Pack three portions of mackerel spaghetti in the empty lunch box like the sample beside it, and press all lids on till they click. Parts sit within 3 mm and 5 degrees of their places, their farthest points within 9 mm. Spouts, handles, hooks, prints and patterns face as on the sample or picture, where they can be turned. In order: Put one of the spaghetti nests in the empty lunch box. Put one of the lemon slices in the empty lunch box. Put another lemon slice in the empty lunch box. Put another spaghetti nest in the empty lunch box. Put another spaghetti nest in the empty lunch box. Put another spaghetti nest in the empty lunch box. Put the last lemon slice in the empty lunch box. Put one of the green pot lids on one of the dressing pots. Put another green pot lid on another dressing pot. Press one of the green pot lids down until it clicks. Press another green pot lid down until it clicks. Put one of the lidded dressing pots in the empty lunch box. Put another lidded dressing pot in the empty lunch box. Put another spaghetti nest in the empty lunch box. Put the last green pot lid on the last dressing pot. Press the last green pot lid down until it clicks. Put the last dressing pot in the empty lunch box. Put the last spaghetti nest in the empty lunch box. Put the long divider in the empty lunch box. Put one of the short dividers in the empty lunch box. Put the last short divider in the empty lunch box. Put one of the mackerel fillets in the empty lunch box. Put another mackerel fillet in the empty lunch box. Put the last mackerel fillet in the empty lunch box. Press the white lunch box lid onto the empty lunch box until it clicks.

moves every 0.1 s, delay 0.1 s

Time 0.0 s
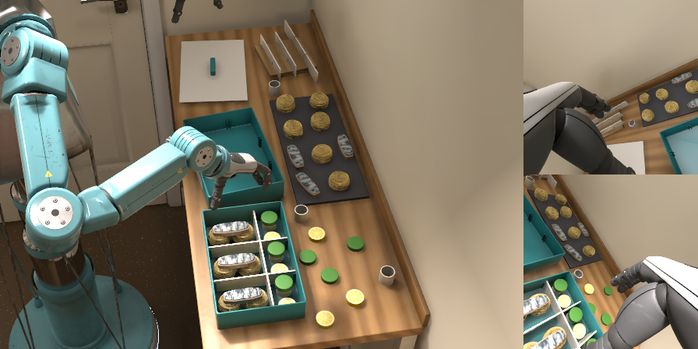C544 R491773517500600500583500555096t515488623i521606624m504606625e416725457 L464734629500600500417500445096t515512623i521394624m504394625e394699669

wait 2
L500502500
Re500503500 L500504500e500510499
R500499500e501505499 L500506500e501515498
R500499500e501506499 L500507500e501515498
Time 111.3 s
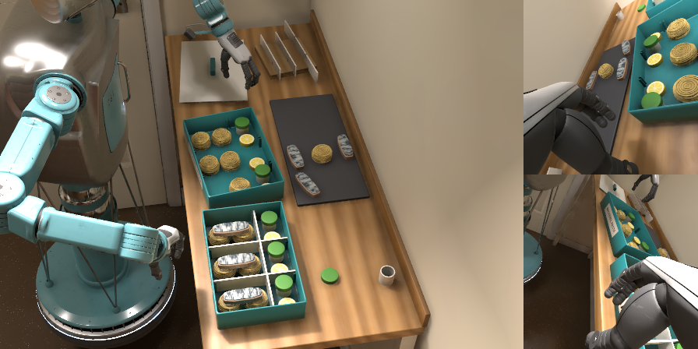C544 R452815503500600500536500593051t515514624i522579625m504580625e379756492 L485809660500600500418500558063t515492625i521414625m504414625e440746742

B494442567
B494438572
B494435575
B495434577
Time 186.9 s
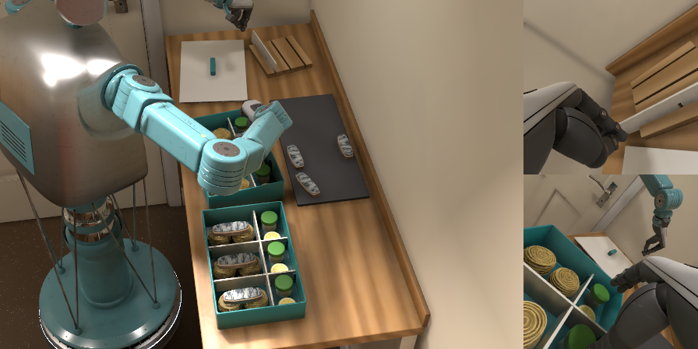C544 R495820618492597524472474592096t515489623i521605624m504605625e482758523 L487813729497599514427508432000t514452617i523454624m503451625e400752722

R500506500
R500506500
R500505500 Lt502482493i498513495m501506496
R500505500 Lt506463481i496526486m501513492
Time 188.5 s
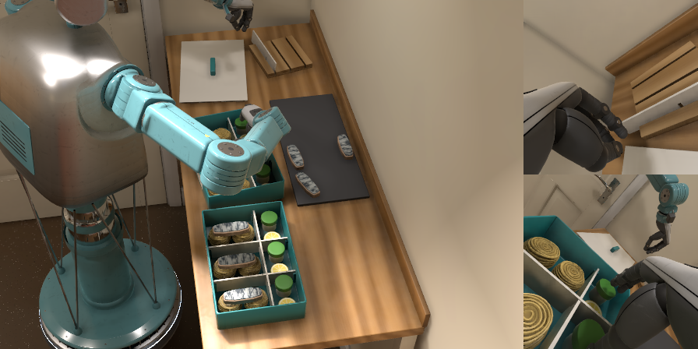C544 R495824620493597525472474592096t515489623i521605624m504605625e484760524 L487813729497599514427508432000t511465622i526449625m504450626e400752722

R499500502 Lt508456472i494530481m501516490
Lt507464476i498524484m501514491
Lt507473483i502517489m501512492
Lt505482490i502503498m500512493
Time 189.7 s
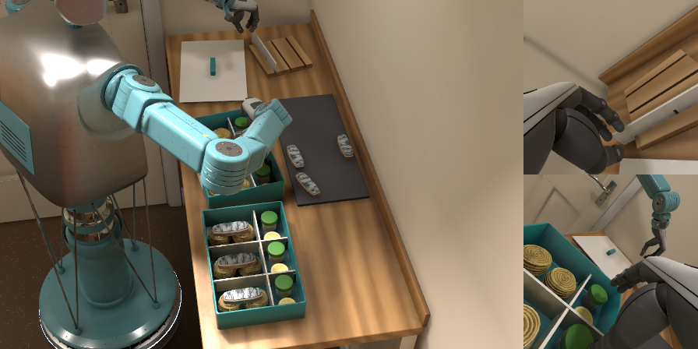C544 R496818621493597524472475593096t515489623i521605624m504605625e484759524 L491815730502599512420509441019t510470623i526437626m503436627e399755723

R526484523494498498500 L515508503498512496500t503500501m500500499
R533489530492497498500 L513507502498510497500i498501500
R538494534491497497500 L511506502498509498500
R537496533491497496500e527509549 L509505502498507498500t502499501i499501500
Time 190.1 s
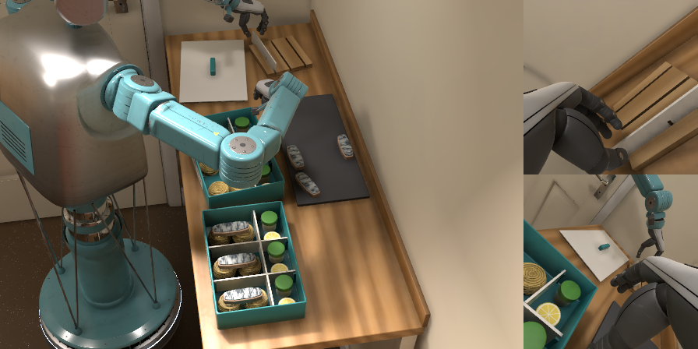C544 R507811630495599514468485594096t515489623i521605624m504605625e494765536 L498819731509599508411512455024t512473624i524434626m503434626e400760723

R532497529492497496500 L507503502498505498500i499500500m501500500
R525497522494498497500 L504502501499503499500
R518499516495499498500 Lt501499500
R511499510497499498500 L500500499i499500500
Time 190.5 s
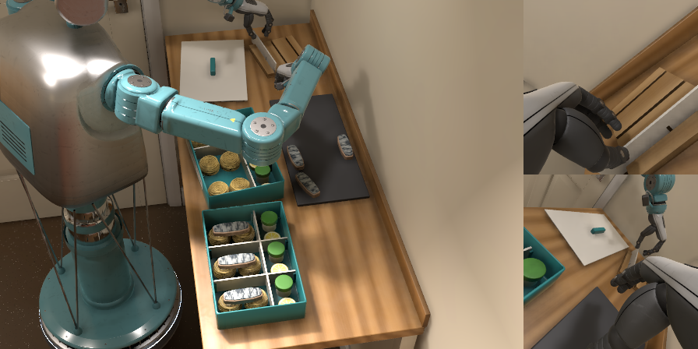C544 R521810642499600502464497593096t515489623i521605624m504605625e503768555 L501820732512599505408513462023t514472625i522435626m504434626e401762722

Lm500501500
Lt501500500
hold
hold
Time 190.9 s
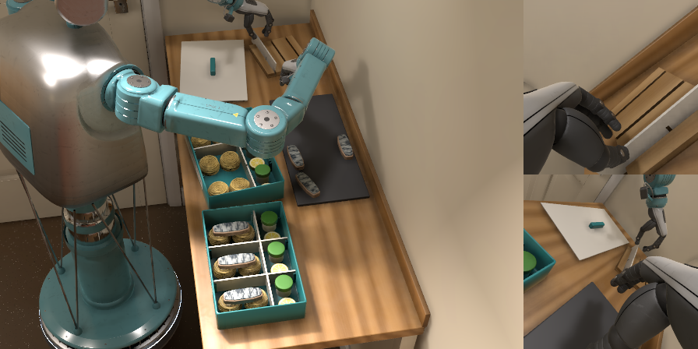C544 R523809645500600500463500593096t515489623i521605624m504605625e505768560 L501820731512599505408513462022t514471624i522435626m504435626e401763722

L500504500t500502500i500498500m500498500
L500510500
L500514500
L500515499
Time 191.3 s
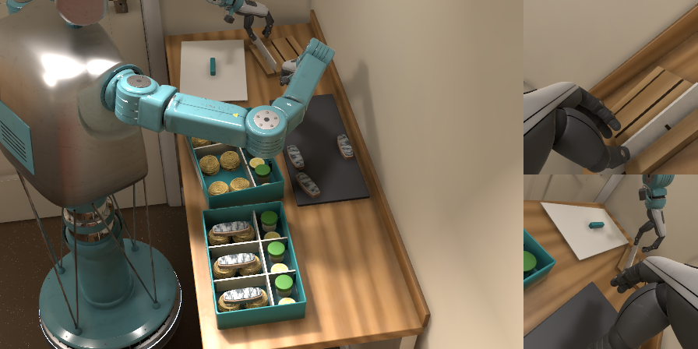C544 R523809645500600500463500593096t515489623i521605624m504605625e505768560 L501822731512599505408513462024t515473625i522433626m504434625e401764722

L500513500
L500509500
L500505500
L500502500
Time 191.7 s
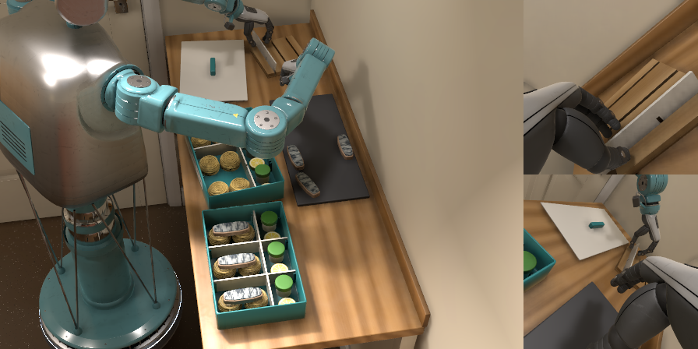C544 R523809645500600500463500593096t515489623i521605624m504605625e505768560 L501828731512599505408513462025t515473625i522433626m504433626e402767721

hold
hold
Lt500495500i500506500m500504500
Lt500494500i500507500m500506500
Lt500494500i500507500
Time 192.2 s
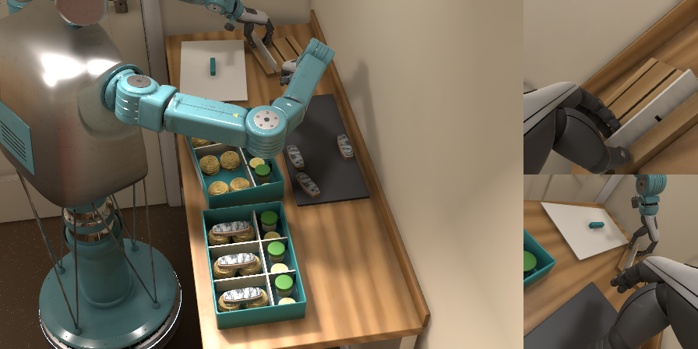C544 R523809644500600500463500593096t515489623i521605624m504605625e505768560 L501828731512599505408513462024t515473625i522433626m504434626e402767721

Lt500495500i500508500m500506500
Lt500495500i500507500m500506500
Lt500495500i500508499m500506500
Lt500495500i499507499m500506500
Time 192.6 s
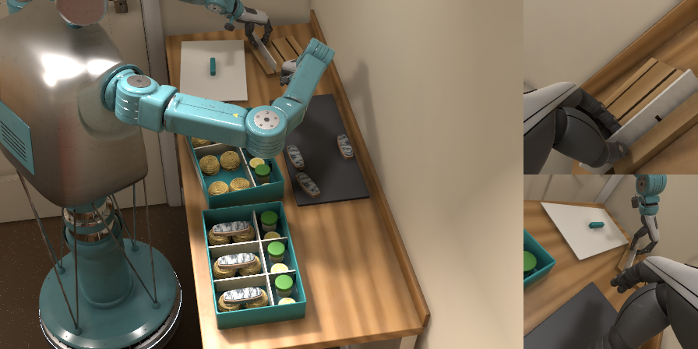C544 R523809644500600500463500593096t515489623i521605624m504605625e505768560 L501828731512599505408513462009t515466625i522443626m504441626e402767721

Lt500495500m500506500
Lt501488496i499508497m500504498
Lt504469484i498521489m500509494
Lt508454469i497531480m501514490
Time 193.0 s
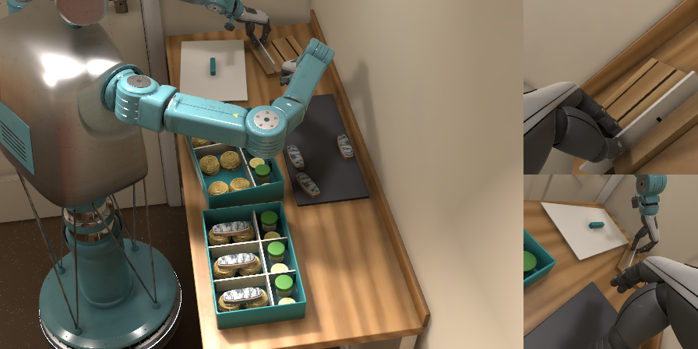C544 R523809644500600500463500593096t515489623i521605624m504605625e505768560 L501828731512599505408513462000t515463625i521448626m504447626e402767721

Lt508453466i497533478m501516490
L500499500t508453467i496535477m502517490
L500495500e501494500
L500489500e499490501
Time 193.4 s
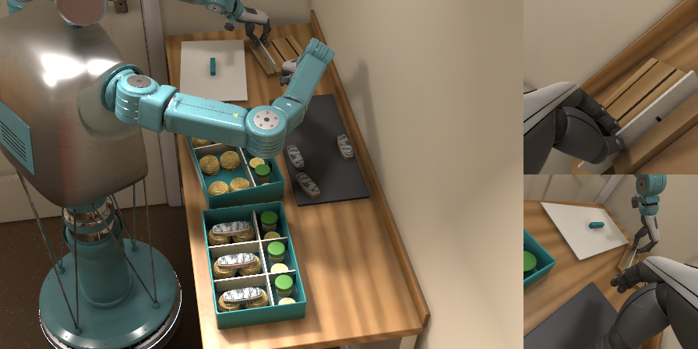C544 R523809645500600500463500593096t515489623i521605624m504605625e505768560 L501828731512599505408513462000t515460623i521448625m504447625e402767721

L500483499
L500479500
L500476500
L500479500
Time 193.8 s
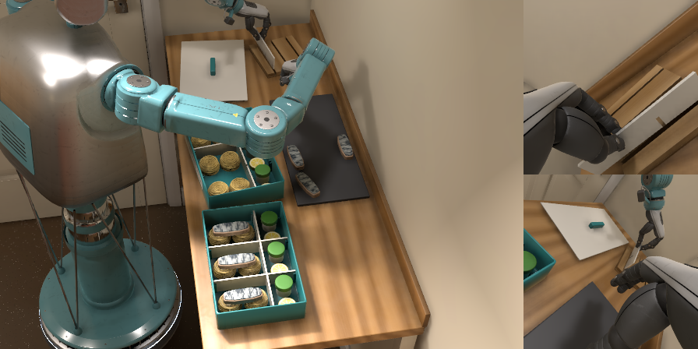C544 R523809645500600500463500593096t515489623i521605624m504605625e505768560 L501821731512599505408513462000t515460623i521448625m504447625e401763722

L500487500
hold
hold
R501500501
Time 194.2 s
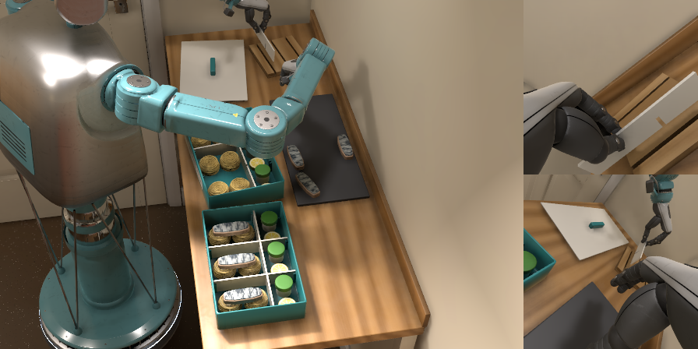C544 R523809645500600500463500593096t515489623i521605624m504605625e505768560 L501816731512599505408513462000t515460623i521448625m504447625e401760722

R505500504 L497499500500497498500
R509500508 L494499501501492497500
R513500513 L490498502501487497500
R516500516 L488498501502484496500e494491505
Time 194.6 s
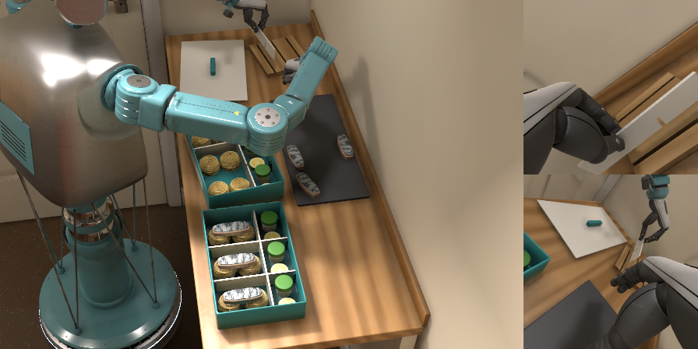C544 R526810647500600500463500593096t515489623i521605624m504605625e505768562 L499815732514599507412516455000t515460623i521448625m504447625e399759724

R517500515 L486497501503482495500
R515500514 L486497501503481495500
R512500511 L486497501503481496500
R509500508 L487497501503482496500
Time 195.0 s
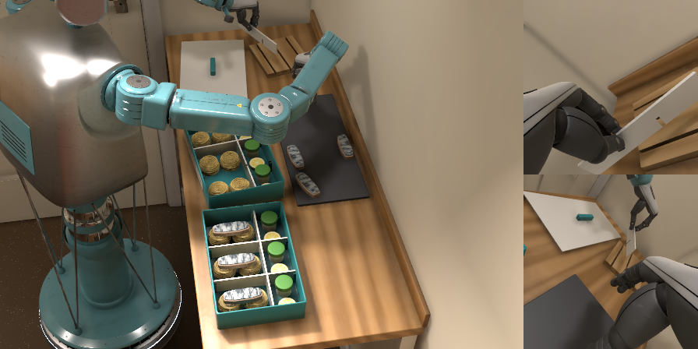C544 R533810653500600500463500593096t515489623i521605624m504605625e507769572 L493814732518597515428524435000t515460623i521448625m504447625e397756725

R505500504 L487497501504482496500
L487497501504481497500
L487498500504481497500e509498492
R500500500 L487498500504482497500
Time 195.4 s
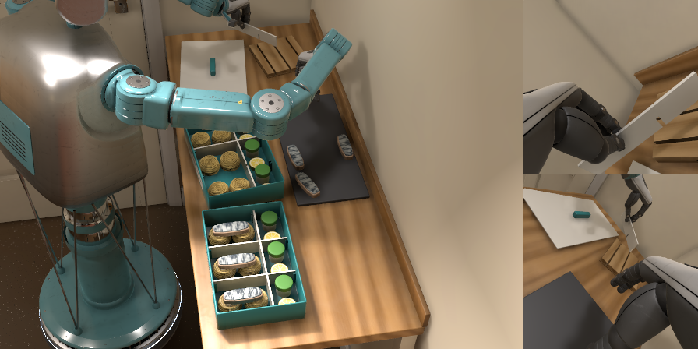C544 R535810655500600500463500593096t515489623i521605624m504605625e507769576 L488812733518595526450531419000t515460623i521448625m504447625e398757724

L487497501505482498500
L487497502505481498500
L487497501505481498500
L487498501506482499500
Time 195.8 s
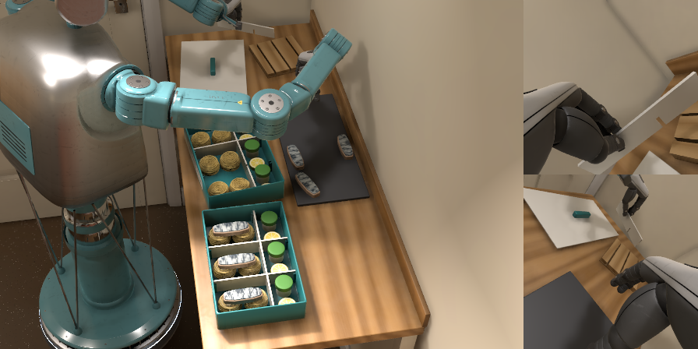C544 R535810655500600500463500593096t515489623i521605624m504605625e507769576 L482811734513592537475539411000t515460623i521448625m504447625e402757721

L488498501506482500500
L488498501505481500500e514504484
L488498501505481499500e513505484
L488497502506482500500e512509485
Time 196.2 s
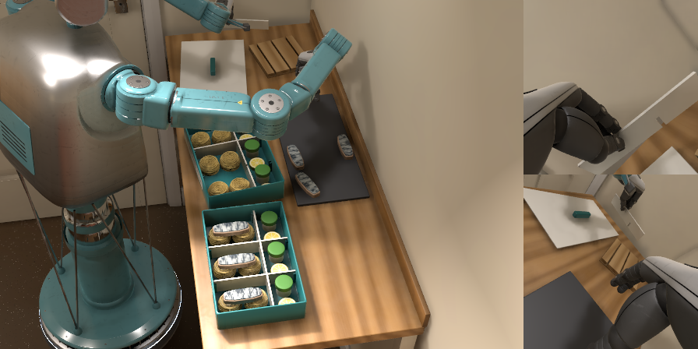C544 R535810655500600500463500593096t515489623i521605624m504605625e507769576 L476810735503589546500546411000t515460623i521448625m504447625e408759715

L489497501505483501500e510513486
L490498501505485501500e510509486
L493499501504488501500e508501486
L495499501503491500500t508455468i496536476e508495487
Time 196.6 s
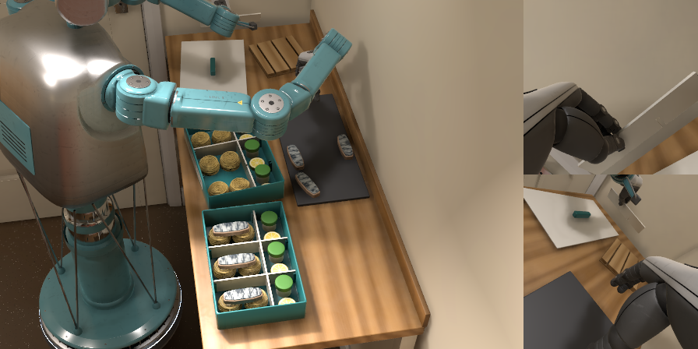C544 R535810655500600500463500593096t515489623i521605624m504605625e507769576 L471809736490585552520553418000t515460623i521448625m504447625e412763709

L497499501
hold
hold
hold
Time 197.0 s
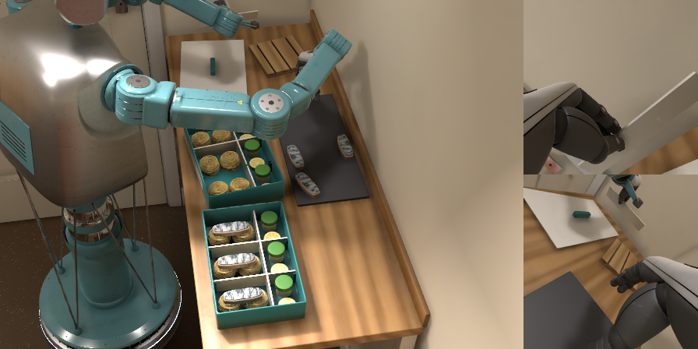C544 R535810655500600500463500593096t515489623i521605624m504605625e507768576 L470809736487584553525554420000t515460623i521448625m504447625e414762706

hold
B498497500
B494492500
B488486501
B484481501
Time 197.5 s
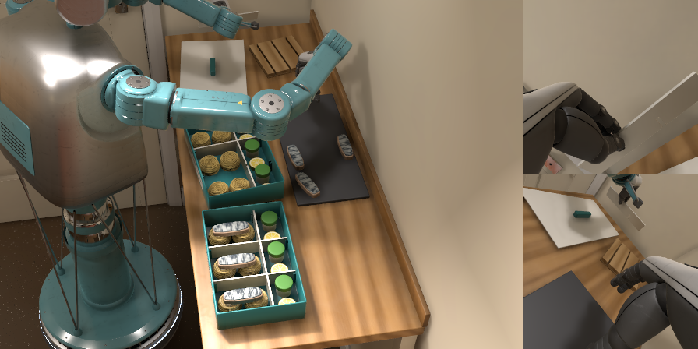C544 R535810653500600500463500593096t515489623i521605624m504605625e507768574 L470809735487584553525554420000t515460623i521448625m504447625e414762704

B480475501
R500500500 B476470501
B472466501
B468462501
